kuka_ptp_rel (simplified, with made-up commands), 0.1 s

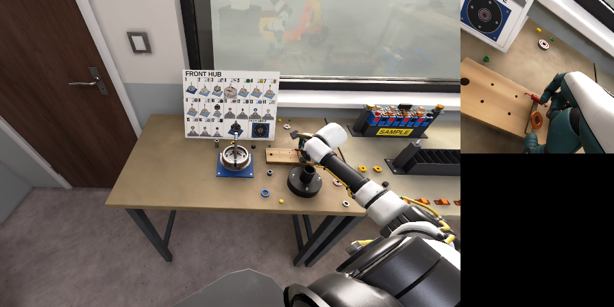R joints -2 54 91 33 -56 44, 442 -560 42, 5 7 -100, 82 -57 0, 31, tips 16 15 109, 16 78 109, 7 44 74, -10 40 66, -21 39 59. Torso joints 400. Base. Head -27 46. Camera 67 -43 653, 61 -31 -73, -45 -89 0

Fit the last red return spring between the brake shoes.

PTP_REL {A1 1.18, A2 -1.56, A3 -0.10, A4 -3.29, A5 -2.65, A6 4.03}
GRIP(26.1)
SET_thumb({thumb_x -0.1, thumb_y -0.9, thumb_z -1.5})
SET_index({index_x 0.8, index_y -2.8, index_z -2.4})
